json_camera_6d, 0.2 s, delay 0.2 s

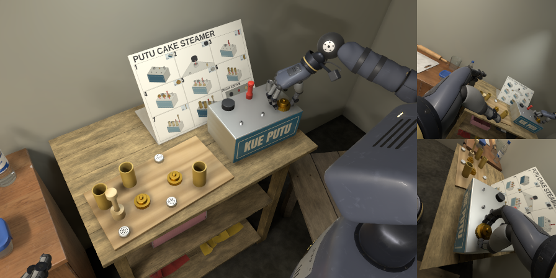R 240 -114 1075, -1 66 75, -99 8 -9, 38, tips 15 20 124, 24 72 125, 6 73 125, -10 40 62, -21 40 55. L -168 193 439, 36 -44 82, 89 43 -16, 96, tips 15 12 123, 21 -106 124, 4 -106 125, -13 -107 122, -28 -104 102. Camera 859, 2 -66 -75
{"right": {"position": [0.240, -0.114, 1.075], "rotation": [0.122, 0.743, -0.658, -0.992, 0.084, -0.090], "gripper": 0.038, "thumb": [0.015, 0.020, 0.124], "index": [0.024, 0.072, 0.125], "middle": [0.006, 0.073, 0.125], "ring": [-0.010, 0.040, 0.062], "little": [-0.021, 0.040, 0.055]}, "left": {"position": [-0.168, 0.193, 0.439], "rotation": [0.289, -0.788, -0.543, 0.886, 0.435, -0.159], "gripper": 0.096, "thumb": [0.015, 0.012, 0.123], "index": [0.021, -0.106, 0.124], "middle": [0.004, -0.106, 0.125], "ring": [-0.013, -0.107, 0.122], "little": [-0.028, -0.104, 0.102]}}

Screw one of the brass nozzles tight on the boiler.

{"right": {"position": [0.239, -0.114, 1.075], "rotation": [-0.599, 0.593, -0.539, -0.801, -0.451, 0.394], "gripper": 0.023, "thumb": [0.018, 0.049, 0.116], "index": [0.023, 0.060, 0.122], "middle": [0.005, 0.058, 0.120], "ring": [-0.010, 0.040, 0.058], "little": [-0.021, 0.040, 0.052]}, "left": {"position": [-0.168, 0.193, 0.439], "rotation": [0.289, -0.789, -0.543, 0.887, 0.434, -0.158], "gripper": 0.096, "thumb": [0.015, 0.012, 0.123], "index": [0.021, -0.106, 0.124], "middle": [0.004, -0.106, 0.125], "ring": [-0.013, -0.107, 0.122], "little": [-0.028, -0.104, 0.102]}}
